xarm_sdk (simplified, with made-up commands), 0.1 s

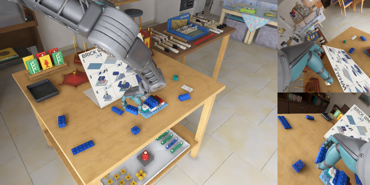R 340 -375 88, -1 0 -100, -31 95 0, 61, tips 15 7 125, 24 82 125, 6 83 126, -10 41 61. L 457 -51 379, 0 0 -100, -100 0 0, 96, tips 15 12 123, 21 -106 124, 4 -106 125, -13 -107 122. Base. Camera -96 -931 747, 51 59 -62, 76 -65 0
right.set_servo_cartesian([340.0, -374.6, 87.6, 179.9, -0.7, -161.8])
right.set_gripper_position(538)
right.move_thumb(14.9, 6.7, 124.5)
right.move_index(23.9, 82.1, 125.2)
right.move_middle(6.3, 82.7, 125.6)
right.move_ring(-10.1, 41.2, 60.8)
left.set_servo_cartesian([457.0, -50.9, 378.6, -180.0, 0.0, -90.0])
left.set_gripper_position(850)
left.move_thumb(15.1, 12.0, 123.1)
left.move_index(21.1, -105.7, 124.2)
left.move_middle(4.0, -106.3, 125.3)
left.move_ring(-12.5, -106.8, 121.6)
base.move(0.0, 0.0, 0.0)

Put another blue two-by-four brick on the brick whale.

right.set_servo_cartesian([384.2, -367.0, 89.2, 179.8, -0.2, -174.6])
right.set_gripper_position(408)
right.move_thumb(15.1, 11.4, 124.6)
right.move_index(23.7, 80.8, 125.1)
right.move_middle(6.2, 81.4, 125.2)
right.move_ring(-10.1, 40.7, 61.5)
left.set_servo_cartesian([457.2, -50.7, 378.6, -180.0, 0.0, -90.0])
base.move(-0.1, 0.0, 0.0)
